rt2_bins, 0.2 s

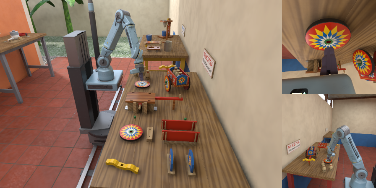R 415 -265 53, 20 -35 -91, 86 50 0, 0. Base. Camera 515 -1509 637, -7 86 -50, 100 8 -1

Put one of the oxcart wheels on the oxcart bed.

0 130 125 119 128 128 126 255 128 128 128
